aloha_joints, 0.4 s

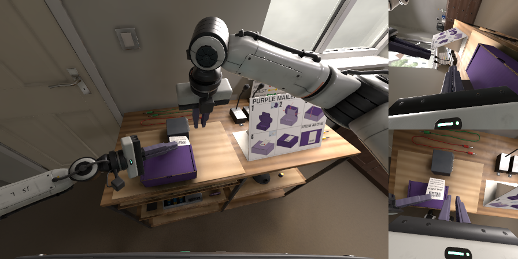R joints 89 16 -74 100 77 -102 70, 470 -18 258, 26 3 -97, 18 -98 2, 15. L joints 29 67 -61 123 -64 6 47, 438 78 173, 50 -83 -25, -38 5 -92, 0. Torso joints 382. Base. Head 0 47. Camera 150 0 571, 68 0 -73, 0 -100 0
[0.499, 1.163, -1.058, 2.151, -1.119, 0.102, 0.812, 0.00, 1.558, 0.285, -1.298, 1.749, 1.344, -1.776, 1.216, 0.12, 0.382, 0.000, 0.000, 0.000, 0.002, 0.820]

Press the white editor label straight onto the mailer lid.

[0.008, 1.192, -0.607, 2.172, -0.946, 0.279, 0.456, 0.00, 1.480, 0.029, -1.372, 1.421, 1.345, -1.736, 1.165, 0.12, 0.382, 0.000, 0.000, 0.000, 0.000, 0.819]
